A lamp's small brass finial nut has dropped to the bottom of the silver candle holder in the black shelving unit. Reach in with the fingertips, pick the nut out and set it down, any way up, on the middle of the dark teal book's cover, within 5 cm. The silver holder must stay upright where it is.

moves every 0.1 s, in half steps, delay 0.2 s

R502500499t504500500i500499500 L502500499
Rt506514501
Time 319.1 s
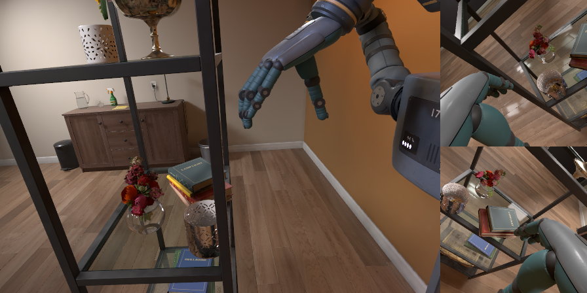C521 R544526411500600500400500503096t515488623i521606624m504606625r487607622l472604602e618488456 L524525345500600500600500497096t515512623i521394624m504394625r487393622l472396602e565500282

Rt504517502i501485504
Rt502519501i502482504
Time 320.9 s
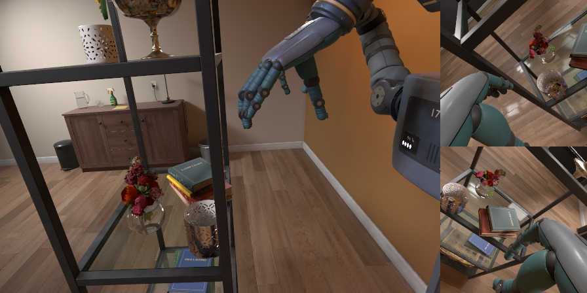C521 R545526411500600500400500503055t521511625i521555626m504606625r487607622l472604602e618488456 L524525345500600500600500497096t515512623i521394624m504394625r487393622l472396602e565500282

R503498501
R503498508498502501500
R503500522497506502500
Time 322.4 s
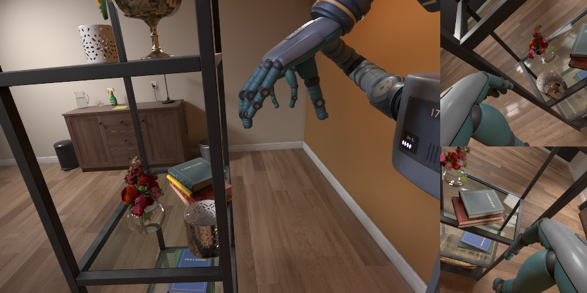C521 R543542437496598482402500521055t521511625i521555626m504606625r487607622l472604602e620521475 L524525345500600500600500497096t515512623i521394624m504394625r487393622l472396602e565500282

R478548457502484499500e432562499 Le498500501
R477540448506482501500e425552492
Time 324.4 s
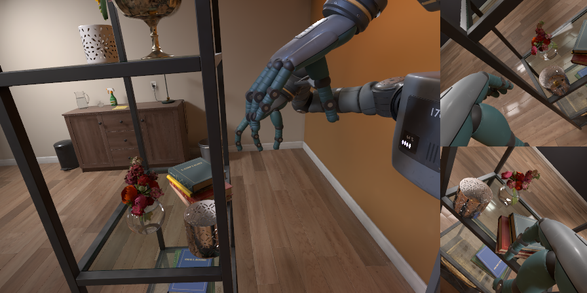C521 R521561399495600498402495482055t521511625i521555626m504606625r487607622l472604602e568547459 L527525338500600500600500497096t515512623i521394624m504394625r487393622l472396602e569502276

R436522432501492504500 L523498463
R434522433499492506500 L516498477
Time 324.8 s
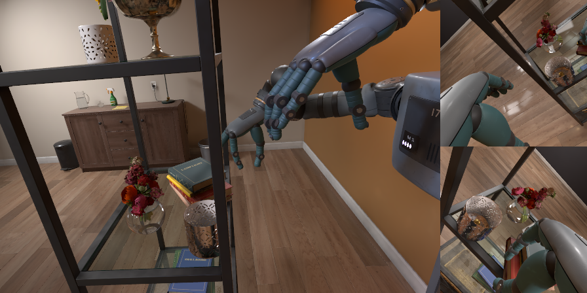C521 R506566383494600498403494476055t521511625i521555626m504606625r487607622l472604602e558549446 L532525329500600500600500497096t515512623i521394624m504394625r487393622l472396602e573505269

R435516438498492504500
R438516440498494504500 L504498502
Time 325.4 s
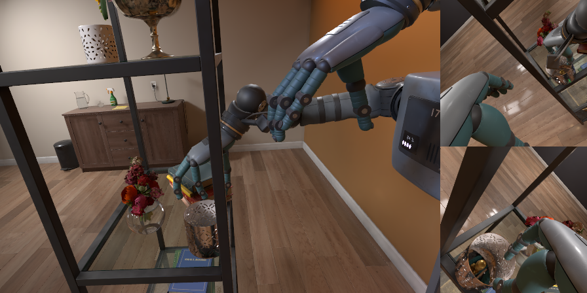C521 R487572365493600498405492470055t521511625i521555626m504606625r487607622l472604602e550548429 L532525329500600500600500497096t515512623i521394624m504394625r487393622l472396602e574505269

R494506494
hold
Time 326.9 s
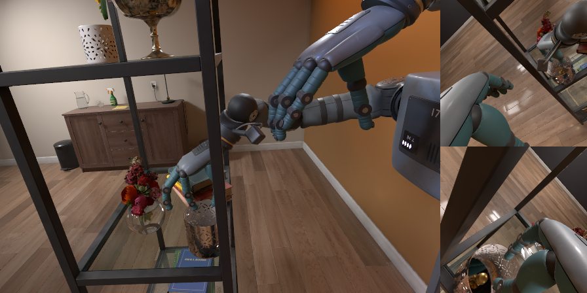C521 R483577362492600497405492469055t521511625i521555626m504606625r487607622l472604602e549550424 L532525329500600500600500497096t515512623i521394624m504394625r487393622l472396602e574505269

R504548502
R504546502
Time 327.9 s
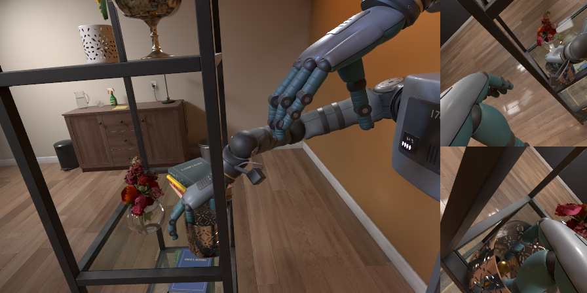C521 R483595362492600497405491469055t521511625i521555626m504606625r487607622l472604602e551559424 L532525329500600500600500497096t515512623i521394624m504394625r487393622l472396602e574505269

hold
hold
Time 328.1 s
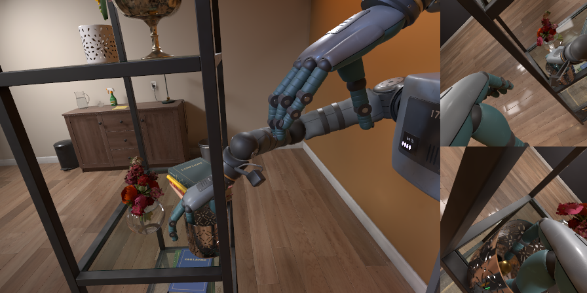C521 R483596362492600497405492469055t521511625i521555626m504606625r487607622l472604602e551559424 L532525329500600500600500497096t515512623i521394624m504394625r487393622l472396602e574505269

Rt500512500i500498499
Rt499512500
Rt499512500i500498499
Rt500509499i500498499
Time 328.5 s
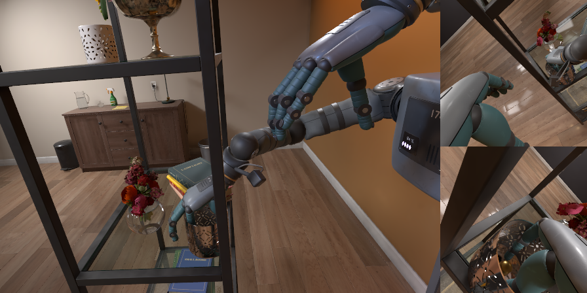C521 R483596362492600497405491469053t521513625i521554626m504606625r487607622l472604602e551559424 L532525329500600500600500497096t515512623i521394624m504394625r487393622l472396602e574505269

Rt500511499i499497499
Rt500511499
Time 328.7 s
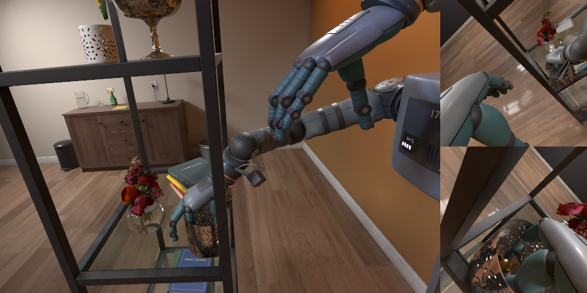C521 R483596362492600497405491469045t520521625i521554625m504606625r487607622l472604602e551559424 L532525329500600500600500497096t515512623i521394624m504394625r487393622l472396602e574505269

Rt500511498
Rt500508499
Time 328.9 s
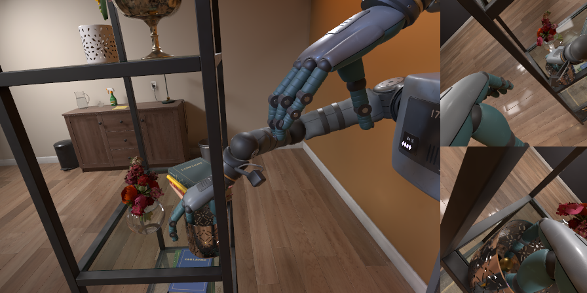C521 R483596362492600497405491469042t520524625i521556626m504606625r487607622l472604602e551559424 L532525329500600500600500497096t515512623i521394624m504394625r487393622l472396602e574505269

Rt501507499i500493498
Rt502506499i500493497
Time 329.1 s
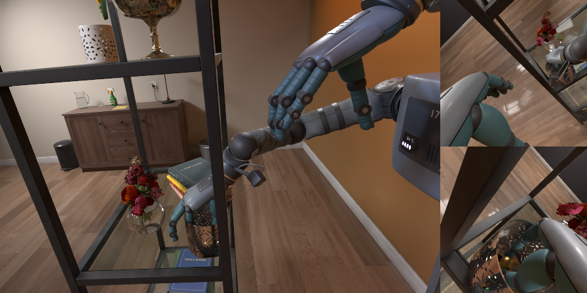C521 R483596362492600497405491469041t520526625i521557626m504606625r487607622l472604602e551559424 L532525329500600500600500497096t515512623i521394624m504394625r487393622l472396602e574505269

hold
hold
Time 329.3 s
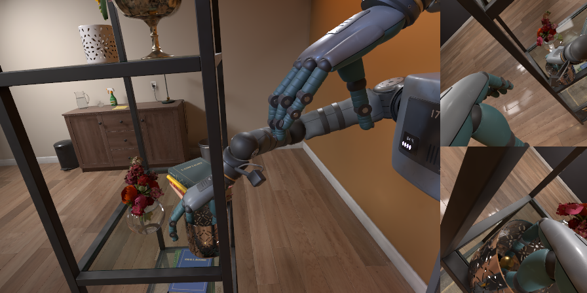C521 R483596362492600497405491469041t520526625i521557626m504606625r487607622l472604602e551559424 L532525329500600500600500497096t515512623i521394624m504394625r487393622l472396602e574505269

R502492503
R504482502
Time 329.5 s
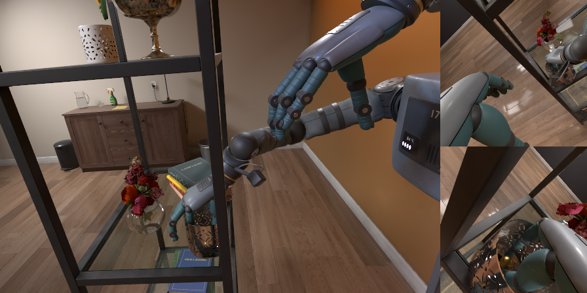C521 R483596362492600497405491469041t521526625i521557626m504606625r487607622l472604602e551559424 L532525329500600500600500497096t515512623i521394624m504394625r487393622l472396602e574505269

R504472502
R502464503
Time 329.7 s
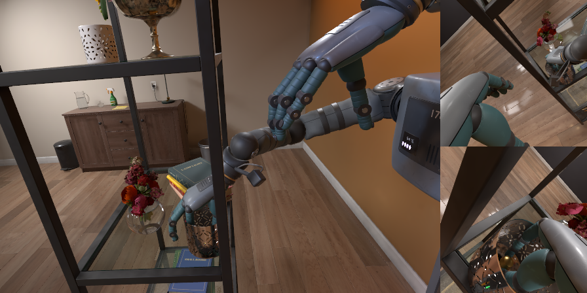C521 R483595362492600497405492469041t521526625i521557626m504606625r487607622l472604602e551559424 L532525329500600500600500497096t515512623i521394624m504394625r487393622l472396602e574505269

R501452502
R503444501
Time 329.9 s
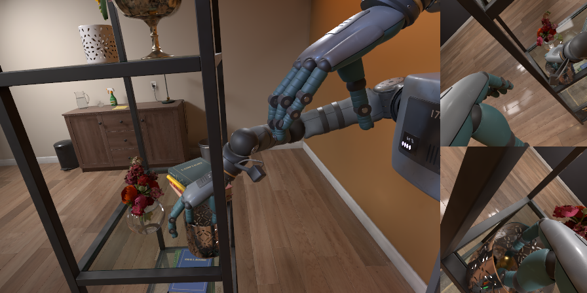C521 R483593362492600497405491469041t521526625i521557625m504606625r487607622l472604602e551558425 L532525329500600500600500497096t515512623i521394624m504394625r487393622l472396602e574505269

R504436499
R503434501
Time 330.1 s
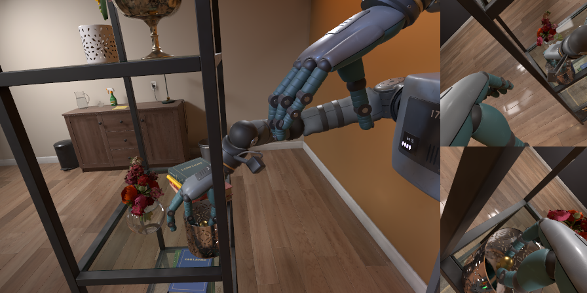C521 R483588362492600497405491469041t521526625i521556625m504606625r487607622l472604602e550555425 L532525329500600500600500497096t515512623i521394624m504394625r487393622l472396602e574505269

R503442501
R504454502
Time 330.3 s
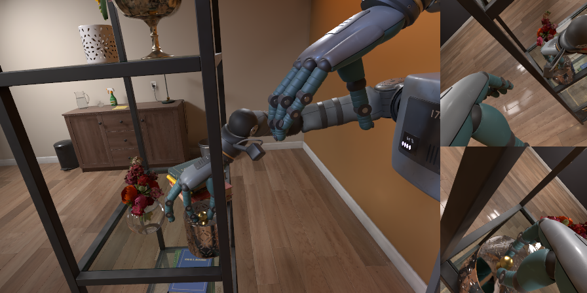C521 R483581362492600497405491469041t521526625i521556625m504606625r487607622l472604602e549552424 L532525329500600500600500497096t515512623i521394624m504394625r487393622l472396602e574505269

R502474503
hold
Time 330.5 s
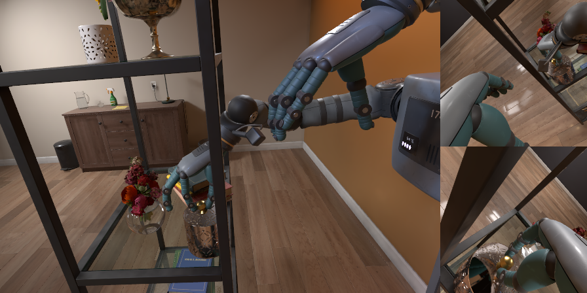C521 R483574362492600497405491469041t521526625i521556625m504606625r487607622l472604602e548548424 L532525329500600500600500497096t515512623i521394624m504394625r487393622l472396602e574505269

hold
R511500519500502500500
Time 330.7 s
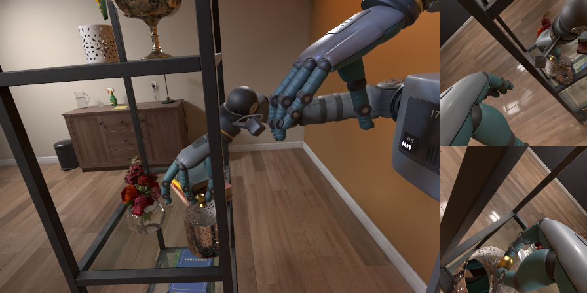C521 R483571362492600497405491469041t521526625i521556625m504606625r487607622l472604602e548546424 L532525329500600500600500497096t515512623i521394624m504394625r487393622l472396602e574505269

R516500542500504500500
R511502567498508501500e517516547
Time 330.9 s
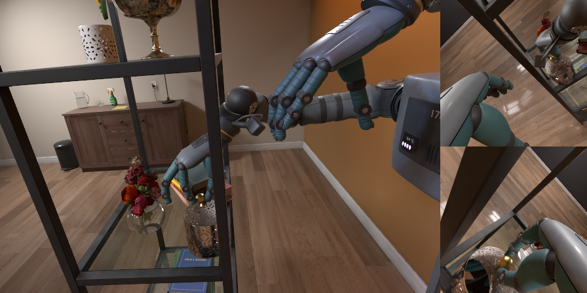C521 R483571363492600497405491469041t521526625i521556625m504606625r487607622l472604602e548546425 L532525329500600500600500497096t515512623i521394624m504394625r487393622l472396602e574505269

R504504586498512501500e520516552
R496506594500514500500e522510550
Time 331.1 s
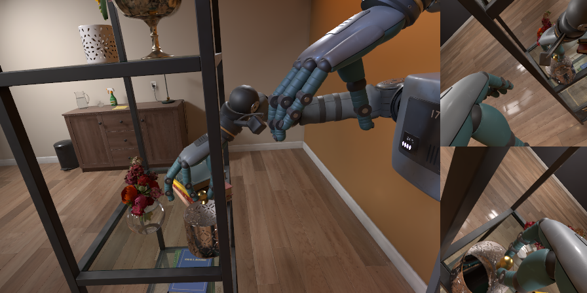C521 R484571366492600497405491470041t521526625i521556625m504606625r487607622l472604602e549547427 L532525329500600500600500497096t515512623i521394624m504394625r487393622l472396602e574505269

R487506595500514500500 L503500501
R481504594500516500500
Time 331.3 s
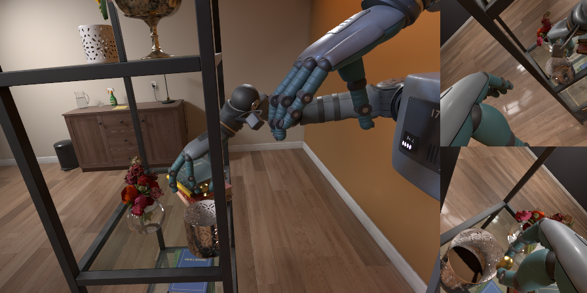C521 R484571376491600497404491475041t521526625i521556625m504606625r487607622l472604602e551549434 L532525329500600500600500497096t515512623i521394624m504394625r487393622l472396602e574505269

R481504594502516499500
R482502592502514499500
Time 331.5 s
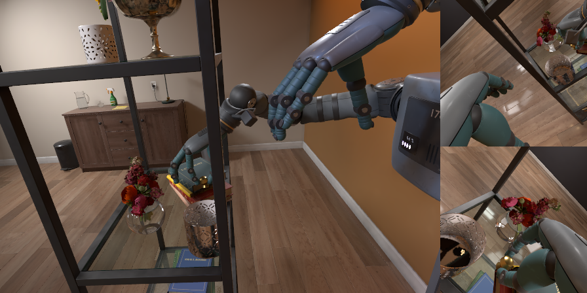C521 R482572389491600497402491482041t521526625i521556625m504606625r487607622l472604602e555549442 L532525329500600500600500497096t515512623i521394624m504394625r487393622l472396602e574505269

R482500589500512500500
R486498579501510502500
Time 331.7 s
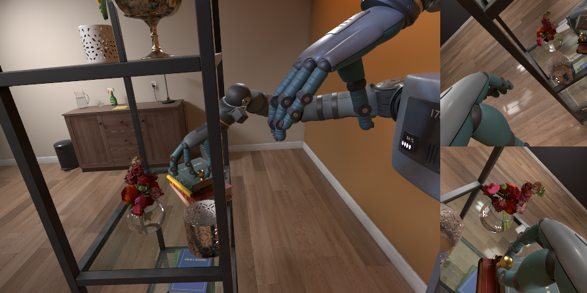C521 R480573397491600498401491486041t522526625i521556625m504606625r487607622l472604602e556549444 L532525329500600500600500497096t515512623i521394624m504394625r487393622l472396602e574505269

R490500564501508502500
R494506545
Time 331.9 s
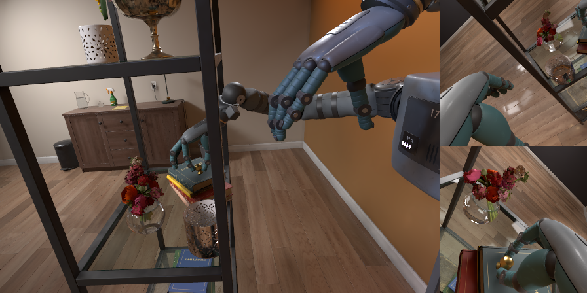C521 R477573409491600499401491492041t521526625i521556625m504606625r487607622l472604602e560548449 L532525329500600500600500497096t515512623i521394624m504394625r487393622l472396602e574505269

R498512526500502500500
R501512512
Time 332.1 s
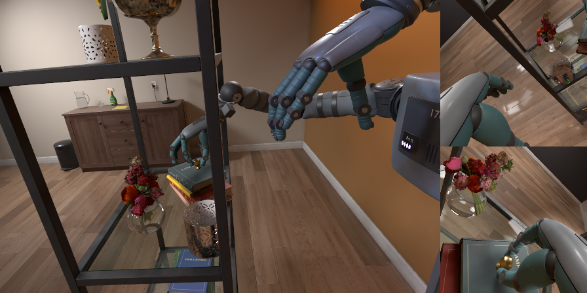C521 R476573416491600499401491494041t521526625i521556625m504606625r487607622l472604602e561548450 L532525330500600500600500497096t515512623i521394624m504394625r487393622l472396602e574505269

R503510501
R503506498
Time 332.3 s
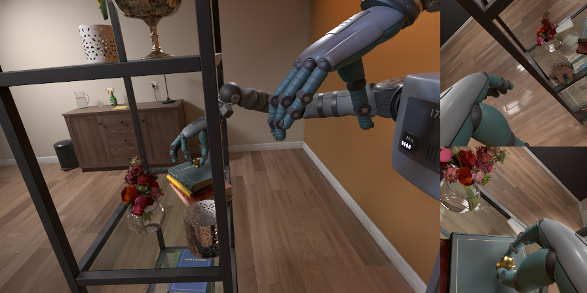C521 R476575418491600499401491495041t522526625i521556625m504606625r487607622l472604602e561548451 L532525330500600500600500497096t515512623i521394624m504394625r487393622l472396602e574505269

hold
hold
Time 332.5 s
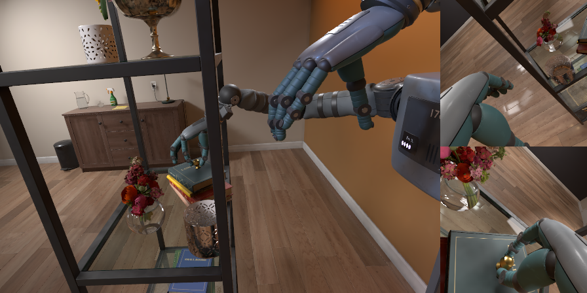C521 R476576418491600499401491495041t522526625i521556625m504606625r487607622l472604602e561549451 L532525329500600500600500497096t515512623i521394624m504394625r487393622l472396602e574505269

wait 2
R503498498
hold
R503498498
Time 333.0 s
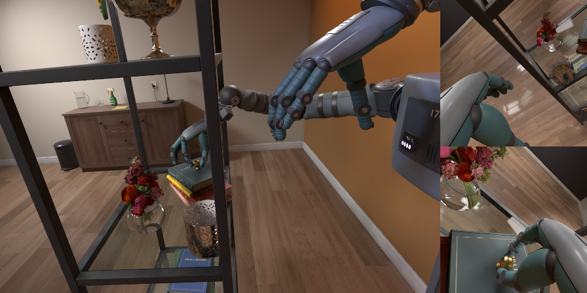C521 R476576418491600499401491495041t522526625i521556625m504606625r487607622l472604602e561549451 L532525329500600500600500497096t515512623i521394624m504394625r487393622l472396602e574505269

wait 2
Rt493489499i500510500m500475500r500475501l500484506
Rt491480499i500533499m500478500r500480501l501482507
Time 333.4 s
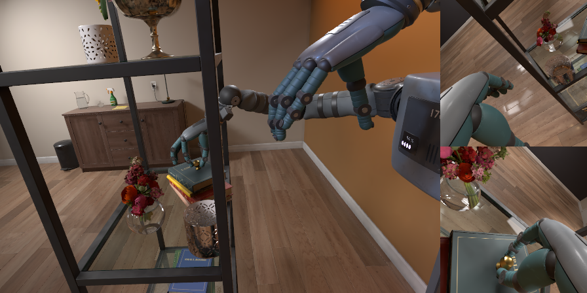C521 R476576418491600499401491495041t522526625i521556625m504606625r487607622l472604602e561549451 L532525329500600500600500497096t515512623i521394624m504394625r487393622l472396602e574505269

R502496499t491472498i500538498m500488500r500491500l500494503
R502492499t498478499i499532498m500507499r500507499l501502500
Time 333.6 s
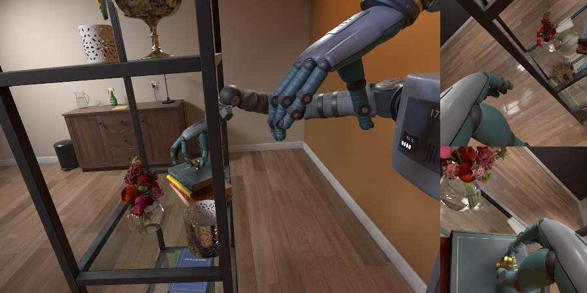C521 R476576418491600499401491495040t520525625i521557625m504601626r487602622l472601604e561549451 L532525329500600500600500497096t515512623i521394624m504394625r487393622l472396602e574505269

R504486499t501484500i500517500m500515500r500514499l500509497
R504480499t503488499i500513500m500517500r500515499l500511495
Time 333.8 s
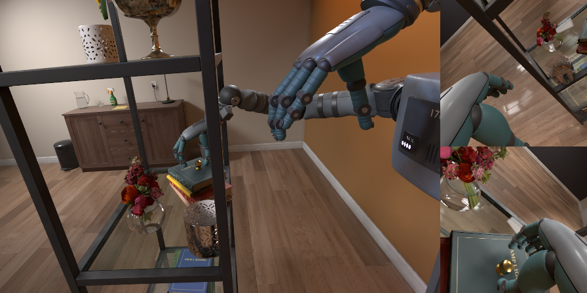C521 R476576418491600499401491495062t514508624i521583625m504586626r487588623l472590608e561549451 L532525329500600500600500497096t515512623i521394624m504394625r487393622l472396602e574505269

R510468501t501492499m500512500l500509496
R523462499l500506497
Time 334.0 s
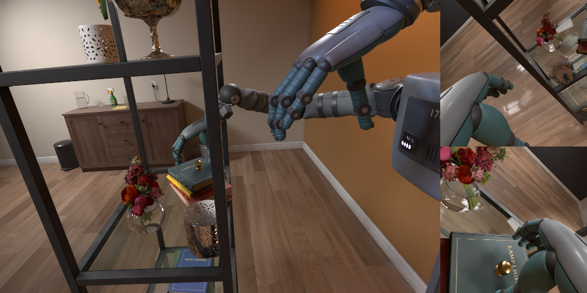C521 R476575417491600499401491495086t514496624i521598624m504594625r487596622l472595607e561548451 L532525329500600500600500497096t515512623i521394624m504394625r487393622l472396602e574505269

R551470497
R577482497e532508534
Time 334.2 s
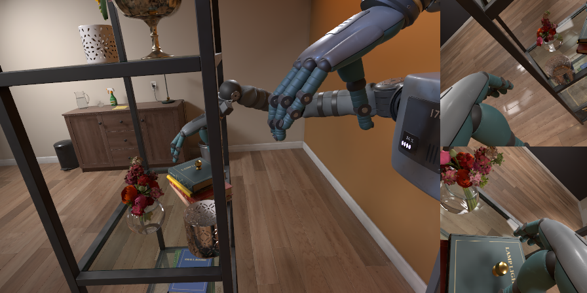C521 R476571417491600499401491495096t515490623i521605624m504604626r487605622l472602604e561547451 L532525329500600500600500497096t515512623i521394624m504394625r487393622l472396602e574505269

R590490498
R593494498
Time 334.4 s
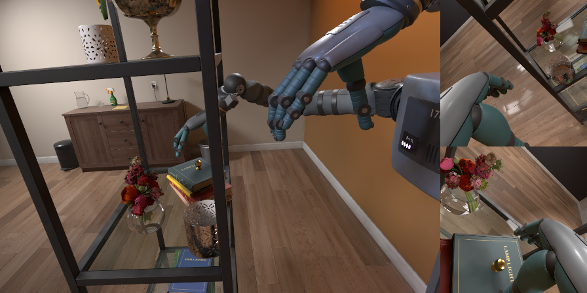C521 R481568417491600499401491495096t515488623i521606624m504606625r487606622l472604602e563546454 L532525329500600500600500497096t515512623i521394624m504394625r487393622l472396602e574505269

R594494497
R592492497
